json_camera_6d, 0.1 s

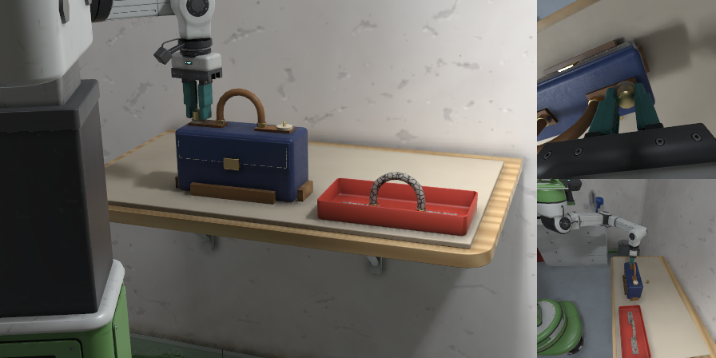R -145 -139 1734, 2 95 32, -85 -15 51, 25. Base. Camera 595, -3 -95 -32
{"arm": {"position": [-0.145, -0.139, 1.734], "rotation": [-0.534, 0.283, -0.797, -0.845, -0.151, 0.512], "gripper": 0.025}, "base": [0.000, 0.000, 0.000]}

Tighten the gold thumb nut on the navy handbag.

{"arm": {"position": [-0.145, -0.139, 1.734], "rotation": [-0.884, 0.169, -0.435, -0.466, -0.273, 0.841], "gripper": 0.000}, "base": [0.000, 0.000, 0.000]}
